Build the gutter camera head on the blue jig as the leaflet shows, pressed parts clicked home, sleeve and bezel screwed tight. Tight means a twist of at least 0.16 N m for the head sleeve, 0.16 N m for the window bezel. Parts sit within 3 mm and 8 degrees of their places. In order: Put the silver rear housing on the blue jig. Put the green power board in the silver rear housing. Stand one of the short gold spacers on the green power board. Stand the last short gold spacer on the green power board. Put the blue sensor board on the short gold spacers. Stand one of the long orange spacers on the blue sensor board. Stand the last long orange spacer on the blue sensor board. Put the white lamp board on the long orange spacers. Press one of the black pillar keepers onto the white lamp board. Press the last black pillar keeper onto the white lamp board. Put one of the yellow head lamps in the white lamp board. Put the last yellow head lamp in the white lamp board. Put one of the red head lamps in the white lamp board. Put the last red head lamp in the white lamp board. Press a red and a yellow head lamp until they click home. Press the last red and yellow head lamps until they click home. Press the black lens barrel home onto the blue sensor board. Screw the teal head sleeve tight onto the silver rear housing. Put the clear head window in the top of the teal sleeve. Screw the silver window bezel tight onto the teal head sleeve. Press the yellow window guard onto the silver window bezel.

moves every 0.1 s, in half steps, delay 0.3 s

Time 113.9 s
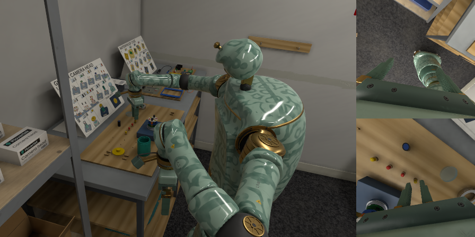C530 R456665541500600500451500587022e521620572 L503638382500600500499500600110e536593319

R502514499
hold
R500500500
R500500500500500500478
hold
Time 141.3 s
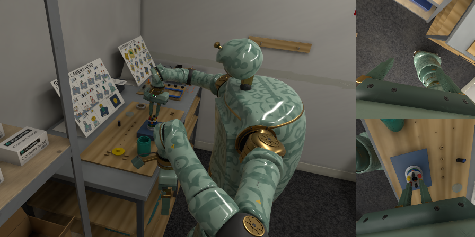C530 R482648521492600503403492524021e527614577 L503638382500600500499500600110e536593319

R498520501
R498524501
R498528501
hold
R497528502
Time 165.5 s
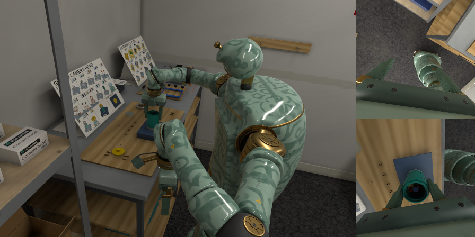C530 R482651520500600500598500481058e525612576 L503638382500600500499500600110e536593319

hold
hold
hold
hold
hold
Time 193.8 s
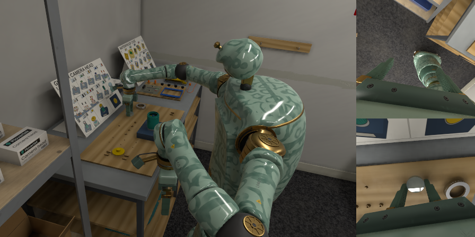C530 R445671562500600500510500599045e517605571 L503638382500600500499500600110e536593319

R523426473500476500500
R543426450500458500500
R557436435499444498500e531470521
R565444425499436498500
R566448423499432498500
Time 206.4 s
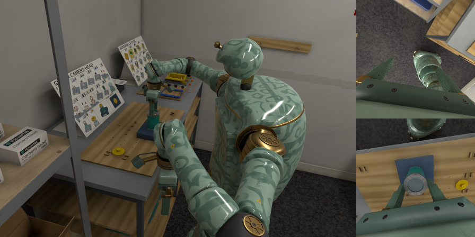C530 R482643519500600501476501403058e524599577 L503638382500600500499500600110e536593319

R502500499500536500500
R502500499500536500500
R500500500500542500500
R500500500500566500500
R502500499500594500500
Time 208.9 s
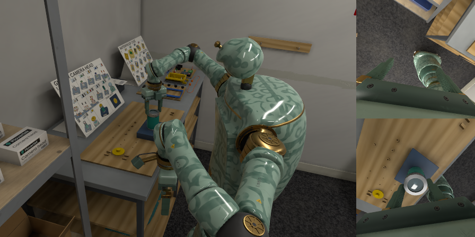C530 R482643519499600500584500555058e527581576 L502638382500600500499500600110e536593319

hold
R502498499502500499500
R502498499502494499500
R500498500500456500500
R500500500500418500500
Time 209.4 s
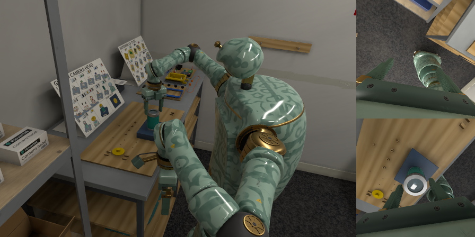C530 R482643520500600500584500555068e527581577 L503638382500600500499500600110e536593319

R500500500500398500500
R500500500500394500500
R500498500500394500500
R502500499500394500500
R503500501500394500500
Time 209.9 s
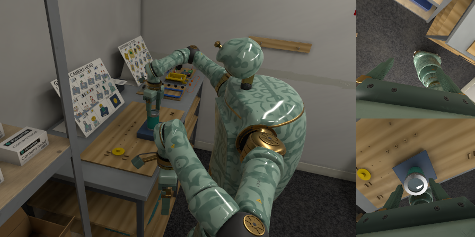C530 R482643519500600500538500592068e526584577 L503638382500600500499500600110e536593319

R501500502499394498500
R500500500499394498500
R502500499500396500500
R502498499500396500500e497508499
R501498502500394500500
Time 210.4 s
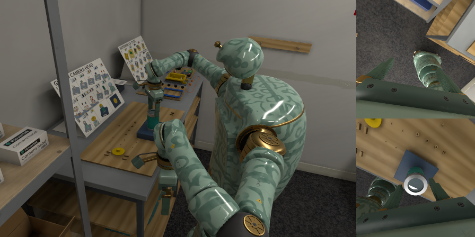C530 R482643519500600500444500583068e526589577 L503638382500600500499500600110e536593319

R500500500500394500500
R500500500500394500500
R502500499500394500500
R503500501500394500500
R501500502500394500500
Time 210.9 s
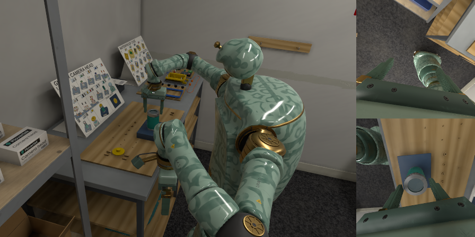C530 R482643519500600500400500501068e525592577 L503638382500600500499500600110e536593319

R500500500500394500500
R500498500500394500500
R502498499500396500500
R500500500500396500500
R500500500500394500500
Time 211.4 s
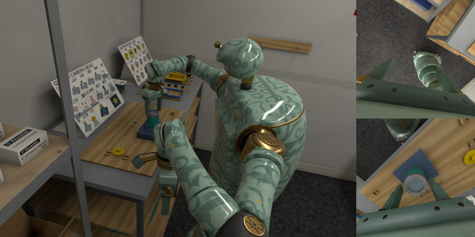C530 R482643519500600500444500417068e525597577 L503638382500600500499500600110e536593319

R500500500499394498500
R503498501499402498500
R503498501500438500500
R502500499500476500500
hold
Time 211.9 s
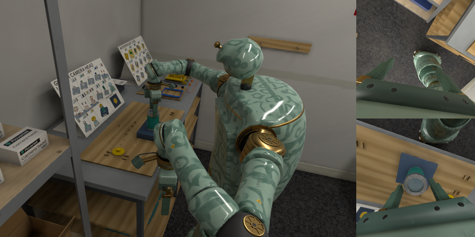C530 R482643519501600500536500407068e524601577 L503638382500600500499500600110e536593319

R500500500500502500481
hold
hold
hold
hold
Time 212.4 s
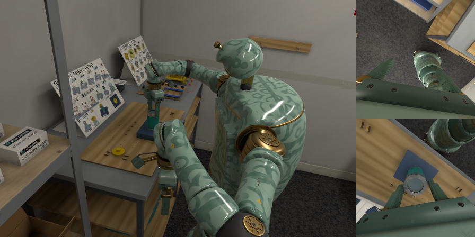C530 R482643519500600500553500415058e524603577 L503638382500600500499500600110e536593319

hold
R502500499500542500500
R502500499501586502500
R500500500501604502500
R500500500500606500500
R501502502500606500500
R503502501500606500500
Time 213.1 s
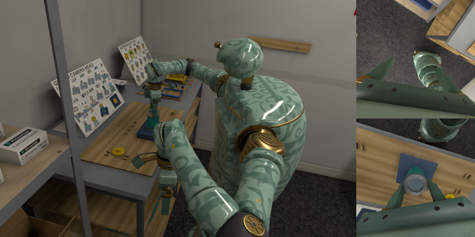C530 R482643519500600500515500401058e524601577 L503638382500600500499500600110e536593319

R502502499500606500500
R500502500502606499500
R500502500502606499500
R502502499500606500500
R503502501500606500500
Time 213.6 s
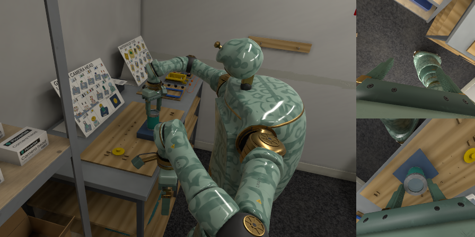C530 R482643519500600500426500432058e525597578 L503638382500600500499500600110e536593319

R503502501500606500500
R502502499502606499500e503476501
R502502499502606499500
R502502499500604500500
R500502500500604500500
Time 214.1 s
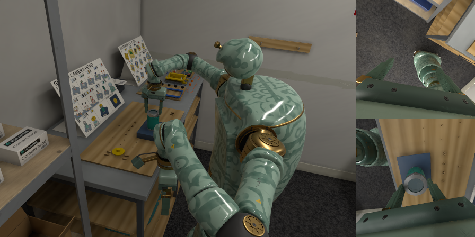C530 R482643519500600500403500523058e525593578 L503638382500600500499500600110e536593319

R500502500500606500500
R502502499500606500500
R502502499501606502500
R502502499500606500500
R503502501500606500500
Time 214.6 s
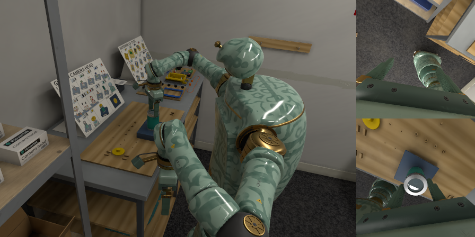C530 R482643519500600500465500594058e526588577 L503638382500600500499500600110e536593319

R502502499500606500500
R502502499502606499500
R502502499502598499500
R502502499500562500500
hold
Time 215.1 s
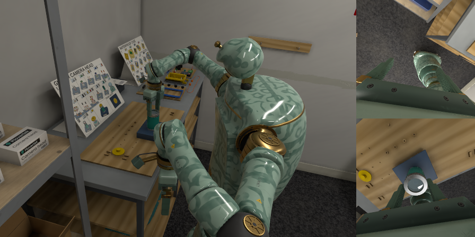C530 R482643519500600500558500581058e526584577 L503638382500600500499500600110e536593319

hold
hold
R502500499500500500510
R502500499500492500500
R502498499499456498500
R501498502499416498500
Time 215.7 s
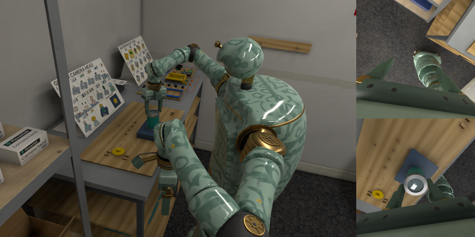C530 R482643519500600500584500555058e527581576 L503638382500600500499500600110e536593319

R501500502500398500500
R500500500500394500500
R500498500500394500500
R500498500500394500500
R501500502500394500500
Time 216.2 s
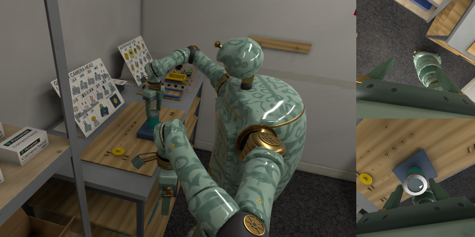C530 R482643519500600500547500588068e526584577 L503638382500600500499500600110e536593319

R502500499500394500500
R502500499500394500500e498510501
R500500500500394500500
R500498500500394500500
R501498502500396500500
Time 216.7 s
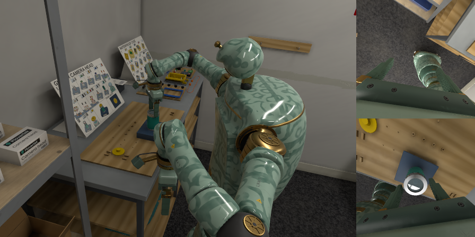C530 R482643519500600500453500588068e526589577 L503638382500600500499500600110e536593319

R503500501500396500500
R502500499500394500500
R500500500500394500500
R500500500500394500500
R500500500500394500500
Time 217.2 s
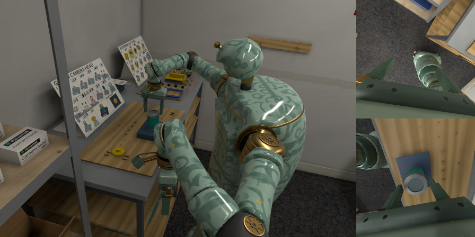C530 R482643519500600500401500511068e525592578 L503638382500600500499500600110e536593319

R502500499500394500500
R503500501500394500500
R500498500500394500500
R500498500500396500500
R500500500500396500500
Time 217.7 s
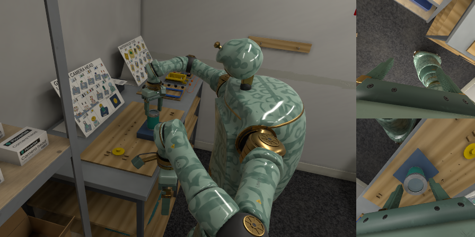C530 R482643519500600500436500423068e525597577 L503638382500600500499500600110e536593319

R503500501500394500500
R503500501500400500500
R500500500500438500500
R500500500500478500500
hold
